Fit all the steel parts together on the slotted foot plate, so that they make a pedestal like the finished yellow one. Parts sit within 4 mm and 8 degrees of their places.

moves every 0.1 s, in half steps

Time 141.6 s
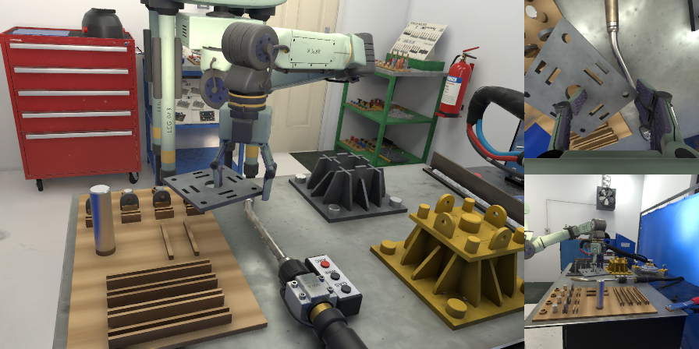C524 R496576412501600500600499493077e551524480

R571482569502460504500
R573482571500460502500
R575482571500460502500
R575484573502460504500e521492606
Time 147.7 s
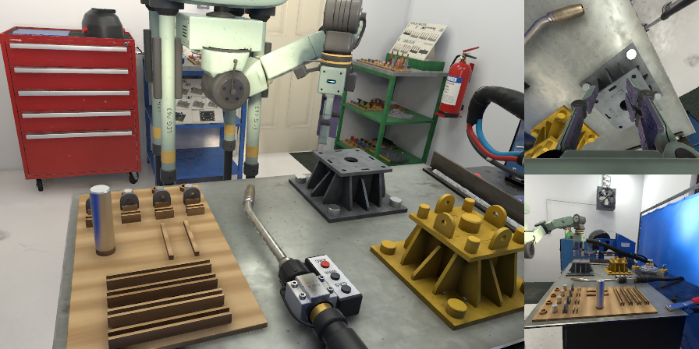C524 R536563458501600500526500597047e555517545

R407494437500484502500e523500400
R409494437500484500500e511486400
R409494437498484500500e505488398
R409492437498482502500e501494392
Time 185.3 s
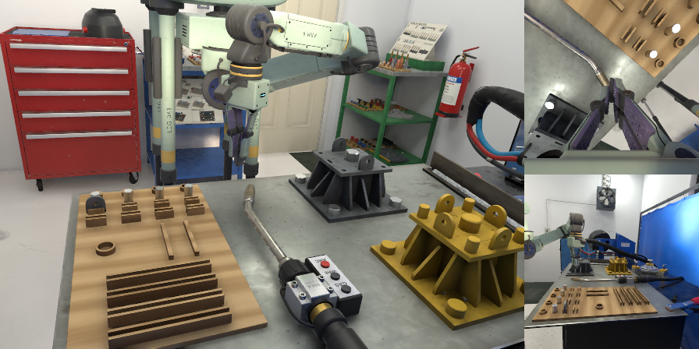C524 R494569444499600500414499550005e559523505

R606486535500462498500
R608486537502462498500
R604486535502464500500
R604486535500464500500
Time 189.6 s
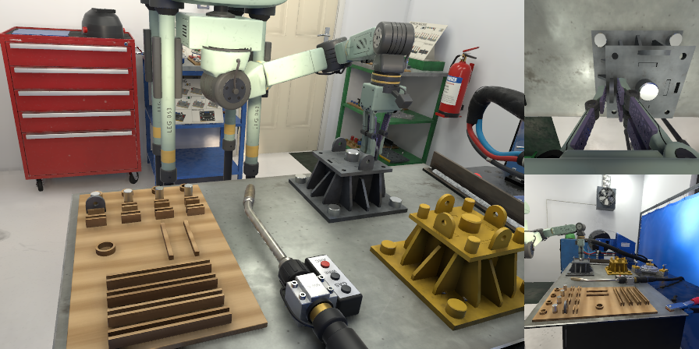C524 R570573470501600498407500464017e555532558

hold
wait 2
R500488500
R500472500
R498448500
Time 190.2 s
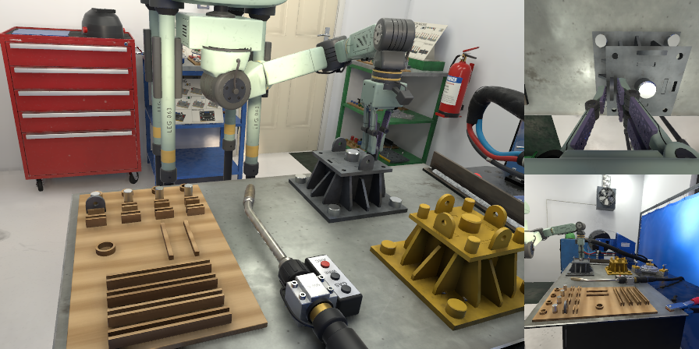C524 R570570470501600497407500464017e555530558

R490436496500502500503
R458440485500508500500
R422460473500518500500
R398482465500528500500
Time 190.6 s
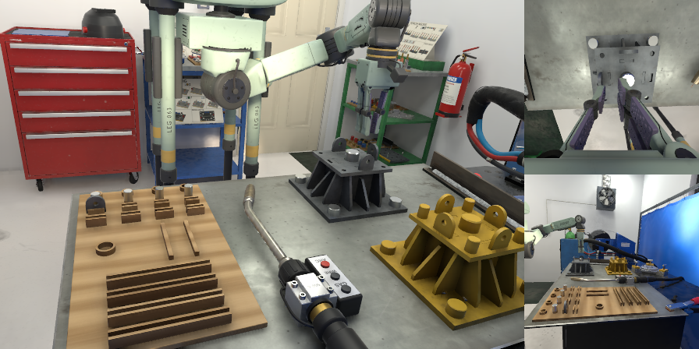C524 R561559467501600497405500470020e554524555

R392498463500532502500
R389510461502534502500
R387514461502536502500
R387516461500536502500
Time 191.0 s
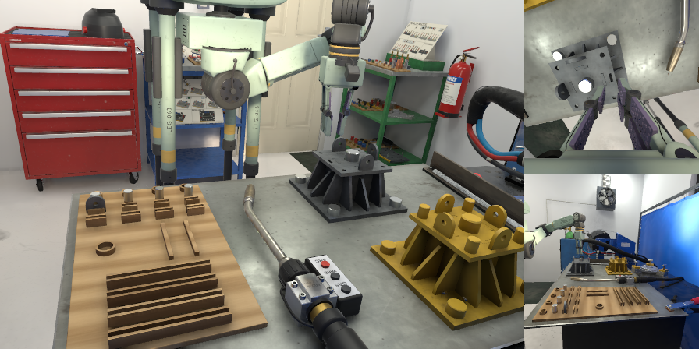C524 R539560459501600498400501494020e556522546

R389516461500536502500
R391516461500534502500
R389514461500534502500
R389514461500536502500
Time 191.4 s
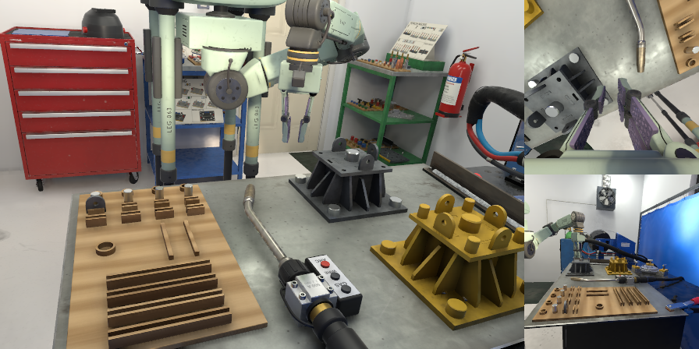C524 R520562452500600498401500515020e559519531

R389516461500536500500
R391516461500534500500e500510380
R392516463500534502500e492516372
R392516463500534502500e480502380
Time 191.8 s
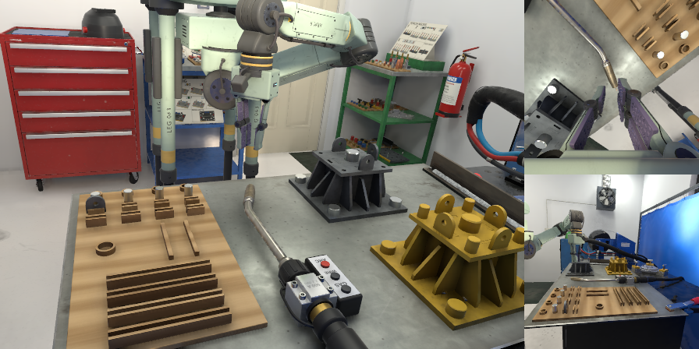C524 R494566443500600499409500542020e558518506

R392514463500534502500e468506374
R389514461500536502500e458520365
R393514461500534502500e450516377
R392514463500534500500
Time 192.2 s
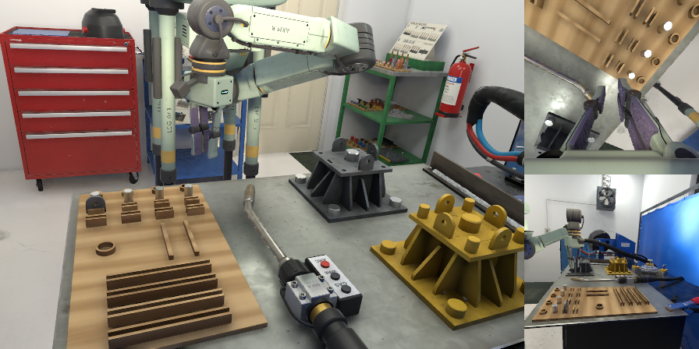C524 R472569435500600500423500563020e550520480

R392514463500536500500
R389516461500536500500
R391516459498534502500
R391516461498534502500
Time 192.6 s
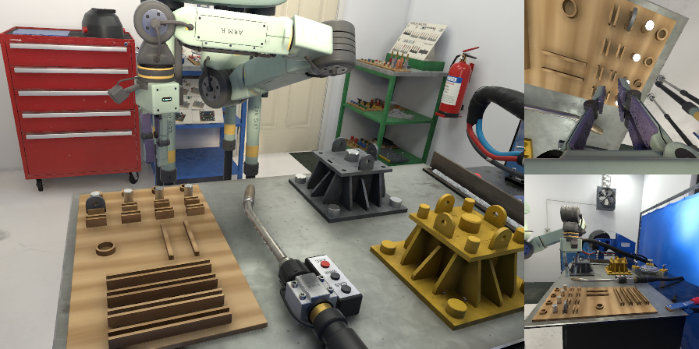C524 R452571429500600501438500579020e533518460

R393520461498534502500
R404526465500532500500
R416530469500528500500
R436536477498518502500
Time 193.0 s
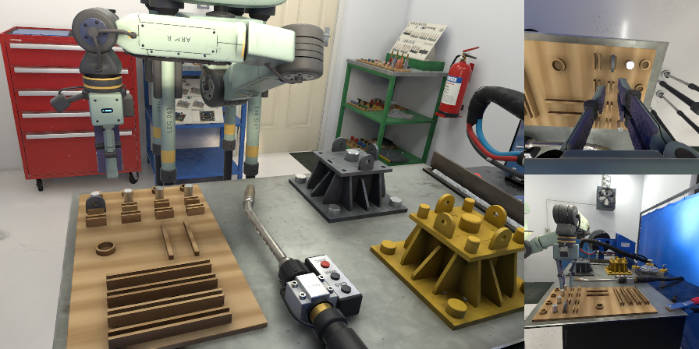C524 R431576422501600501458499591020e515521445

R458538483498508502500
R480534490
R492526496
R500514500
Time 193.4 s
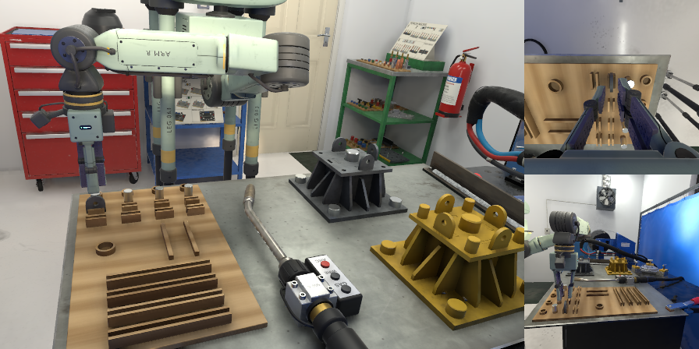C524 R423584419500600501464499593020e510524442

hold
hold
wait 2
R500508498
R500516498
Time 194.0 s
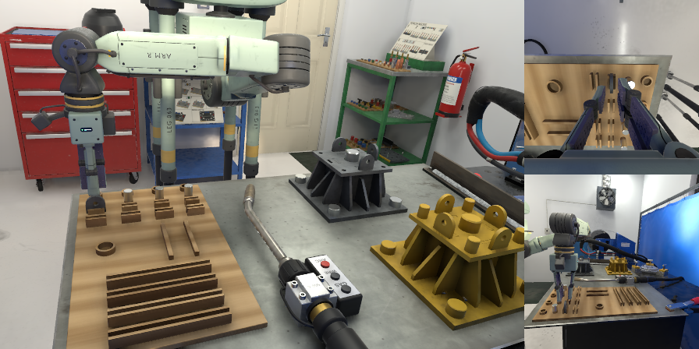C524 R423585419500600500464500593020e510525442

R500528500
R500532502
R500530500
R500520500500500500480
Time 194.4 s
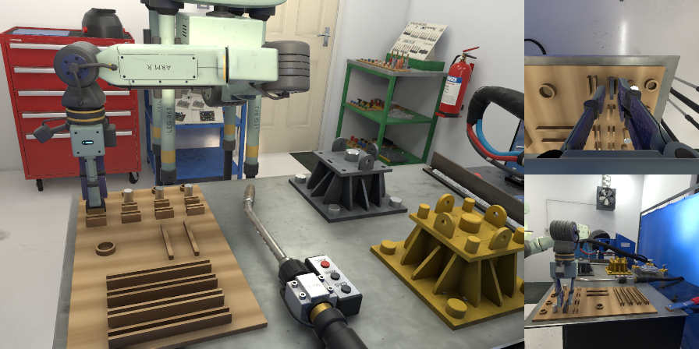C524 R423590418500600500464500593020e510527441

R500512500
R500508500
hold
hold
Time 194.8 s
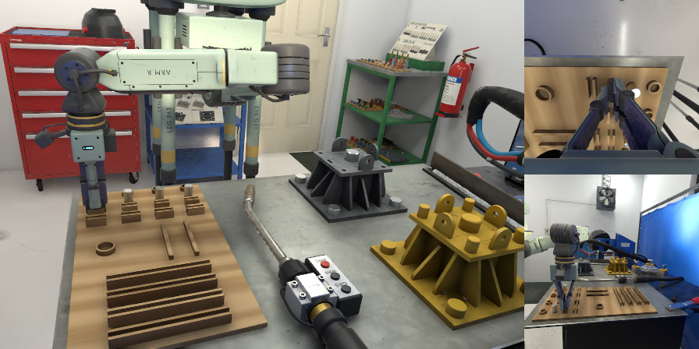C524 R423592418500600500464500593006e510528440

hold
R500488500
R502474500
R504452502
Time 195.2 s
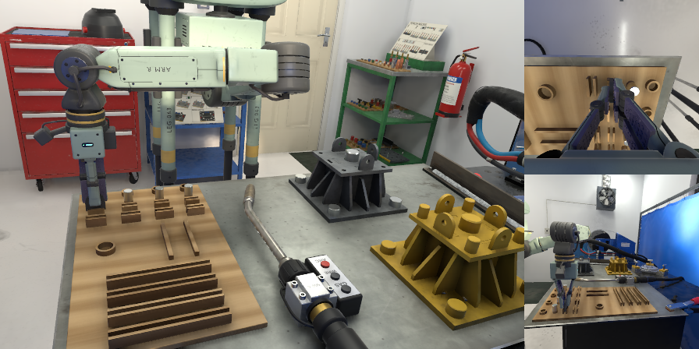C524 R423590419500600500464500593005e510527441

R512438504500498500500
R540436513500488500500
R572444523500476500500
R592460531500466500500e583486555
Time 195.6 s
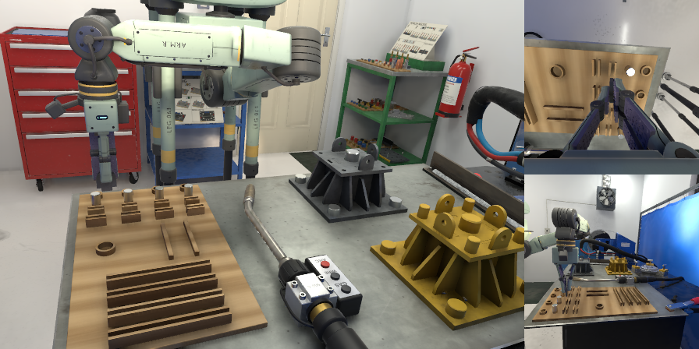C524 R431578421500600500456500590005e518521447

R600470533502462498500e589518551
R602480533502460498500e587524555
R604484535502458498500
R604484537502458500500
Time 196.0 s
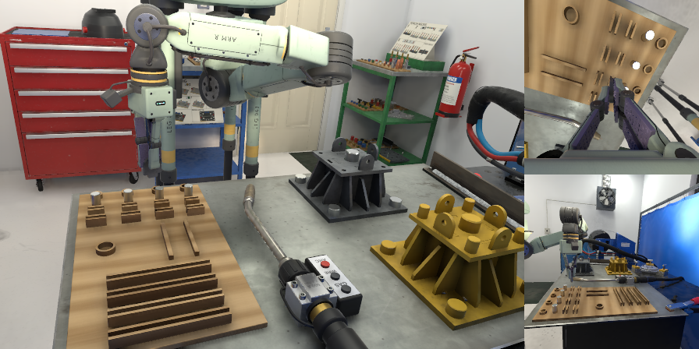C524 R452573428500600500433500574005e536523460

R604486535502460500500
R606486535502460498500
R604486535502458498500
R602486535500458500500
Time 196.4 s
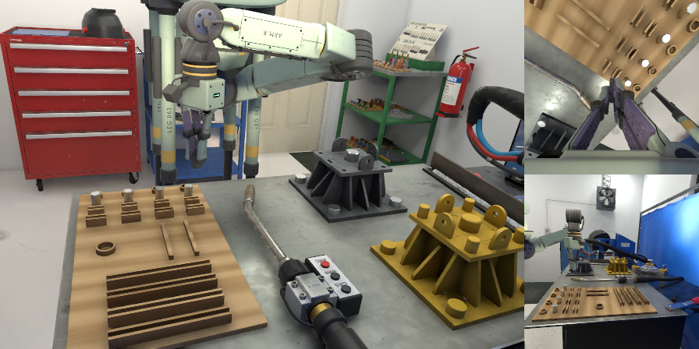C524 R473569436500600500415500552005e551523480

R604486535500460500500e547496615
R602486535502460498500
R600484535502460498500
R604486535502460500500
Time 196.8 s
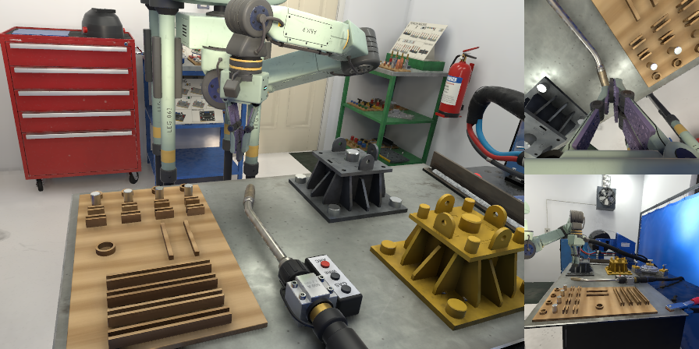C524 R494566443500600500403500525005e559523503

R606486535500460500500
R602486533502460498500
R600486533502460498500
R602486533500460498500e491494594
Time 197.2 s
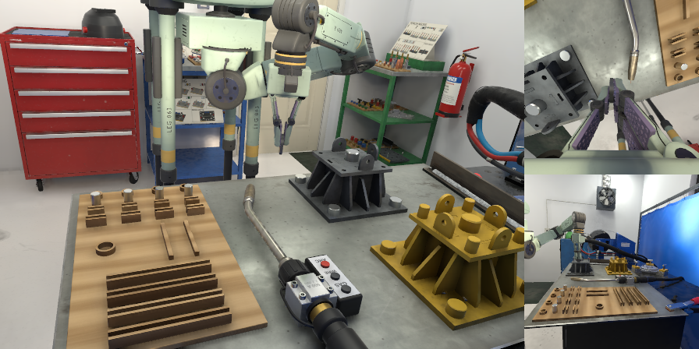C524 R515564450499600500400499497005e562526524

R604490535500460498500e487494590
R600496533500462498500
R590504529500466500500e485496566
R570518523502476500500e481484554
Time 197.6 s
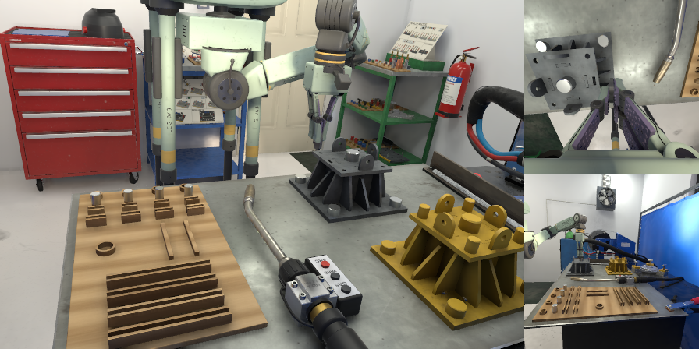C524 R534562456500600500404499473005e559526541

R550526517502486498500e486490538
R526528508e496504520
R510524502
R502514500
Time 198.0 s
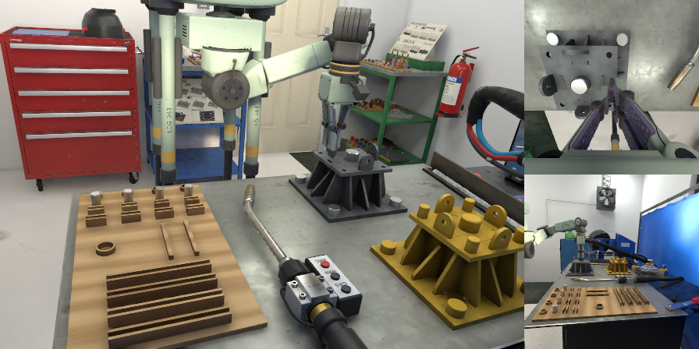C524 R543568459500600501407500464005e558525546

hold
hold
hold
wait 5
R500504500
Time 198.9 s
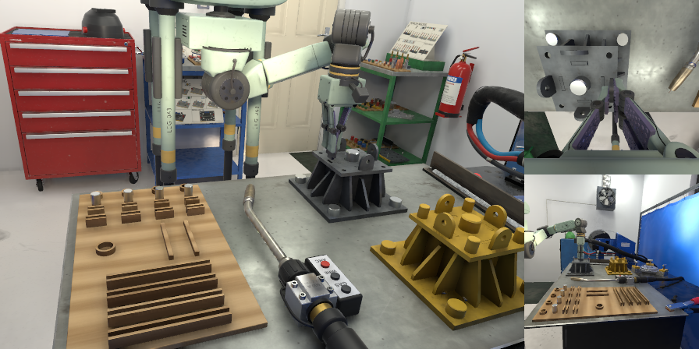C524 R543569459500600501407500464005e558525546

R500508498
R500510498
R500508500
R500508502
